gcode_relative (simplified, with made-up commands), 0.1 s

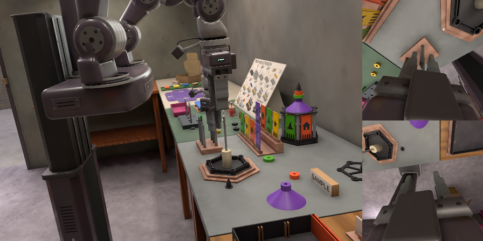R 333 -229 297, 0 0 -100, 14 -99 0, 52. L 355 191 101, 0 0 -100, -70 -71 0, 28. Base. Camera 250 -988 475, -2 96 -27, 99 -1 -11

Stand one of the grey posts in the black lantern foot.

T2 G91 G1 X0.1 Y0.5 Z0.1 A0.0 B0.0 C0.0 S0.0
